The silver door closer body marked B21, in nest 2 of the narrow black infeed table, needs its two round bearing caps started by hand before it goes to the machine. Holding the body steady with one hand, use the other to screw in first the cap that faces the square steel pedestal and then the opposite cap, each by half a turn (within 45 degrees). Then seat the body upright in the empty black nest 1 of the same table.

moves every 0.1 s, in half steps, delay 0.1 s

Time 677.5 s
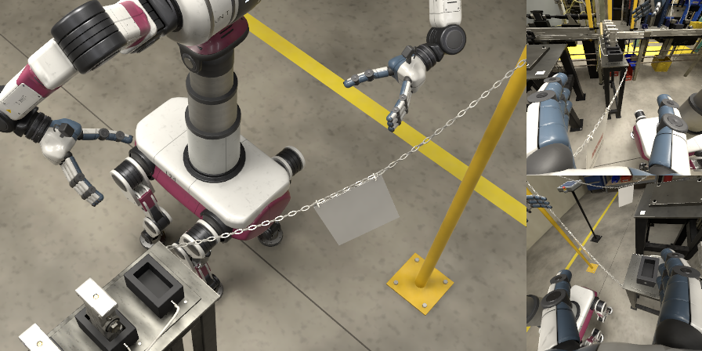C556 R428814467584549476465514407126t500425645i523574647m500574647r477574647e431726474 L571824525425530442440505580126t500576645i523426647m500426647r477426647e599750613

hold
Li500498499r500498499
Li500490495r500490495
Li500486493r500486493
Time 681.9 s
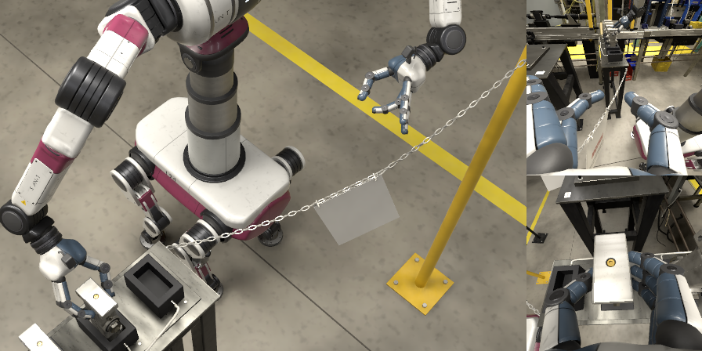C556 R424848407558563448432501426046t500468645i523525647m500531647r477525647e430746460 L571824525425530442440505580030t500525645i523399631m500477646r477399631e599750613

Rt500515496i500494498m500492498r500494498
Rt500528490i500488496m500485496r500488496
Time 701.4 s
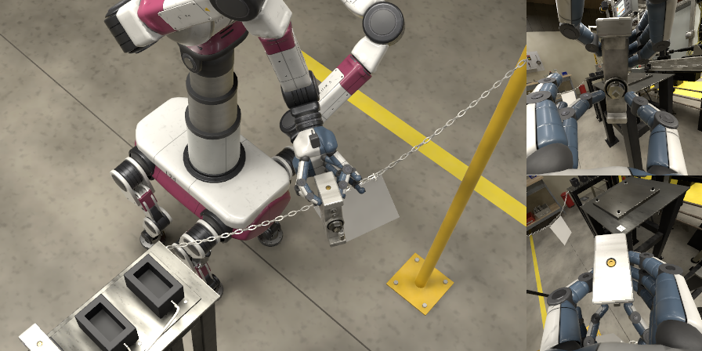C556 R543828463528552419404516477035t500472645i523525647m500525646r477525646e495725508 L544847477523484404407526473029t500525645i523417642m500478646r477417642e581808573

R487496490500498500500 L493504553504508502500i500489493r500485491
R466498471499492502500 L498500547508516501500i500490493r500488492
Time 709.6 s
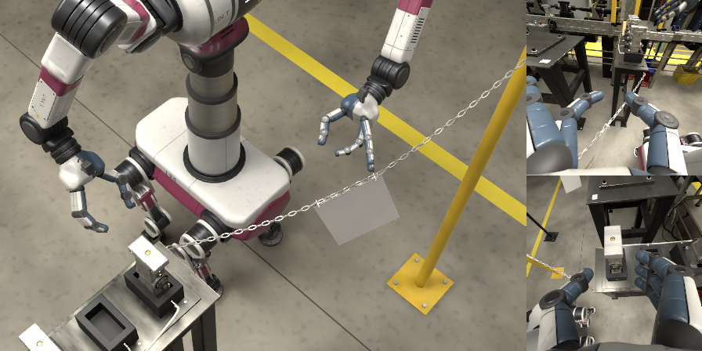C556 R431829449557563447432501427062t500459645i523539647m500539647r477539647e432721478 L550843507440529426423501563030t500525645i523397629m500478646r477398629e598762596

R500500500
hold
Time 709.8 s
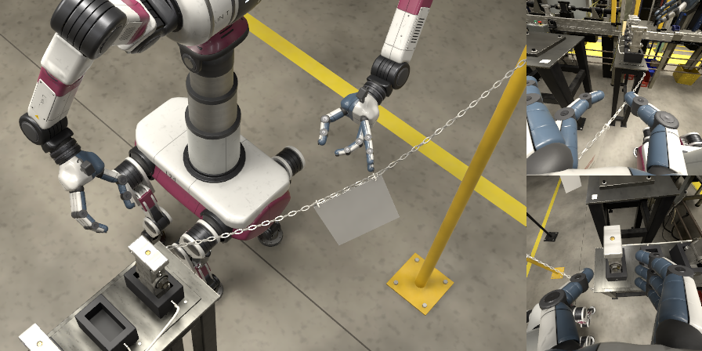C556 R430829449557563447432501427062t500459645i523539647m500539647r477539647e431721478 L549843507440529426423501563030t500525645i523397629m500478646r477398629e598762596

hold
hold
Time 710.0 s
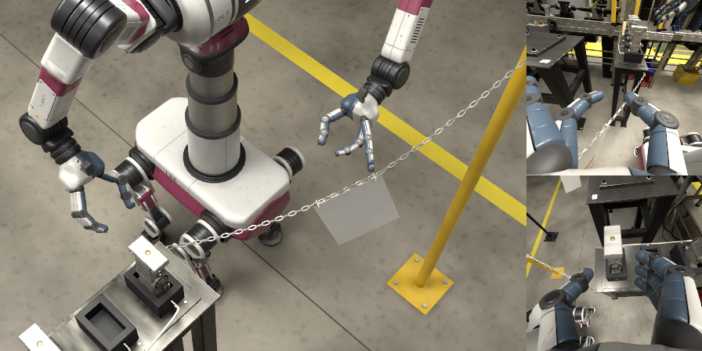C556 R430829449557563447432501427062t500459645i523539647m500539647r477539647e432721478 L550843507440529426423501563030t500525645i523397629m500478646r477398629e598762596

hold
hold
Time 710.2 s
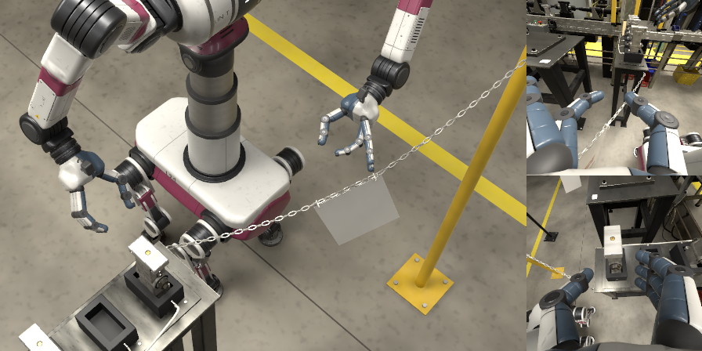C556 R430829449557563447432501427062t500459645i523539647m500539647r477539647e432721478 L549843507440529426423501563030t500525645i523397629m500478646r477398629e598762596

hold
hold
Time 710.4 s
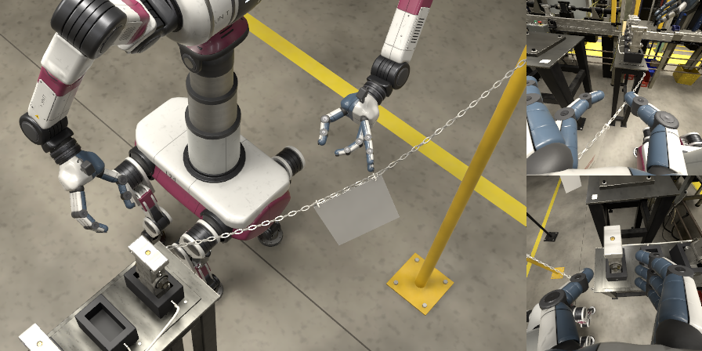C556 R430829449557563447432501427062t500459645i523539647m500539647r477539647e432721478 L550843507440529426423501563030t500525645i523397629m500478646r477398629e598762596

hold
hold
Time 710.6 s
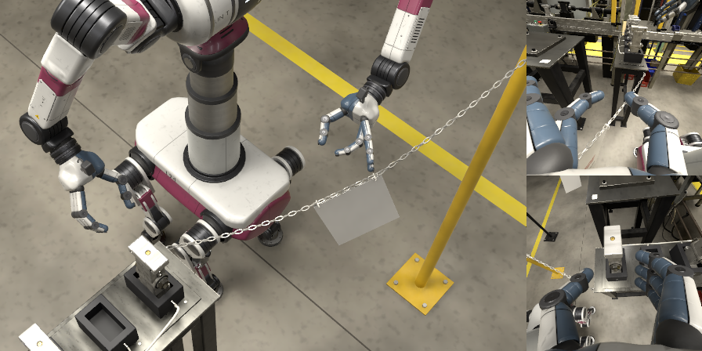C556 R430829449557563447432501427062t500459645i523539647m500539647r477539647e432721478 L549843507440529426423501563030t500525645i523397629m500478646r477398629e598762596

done
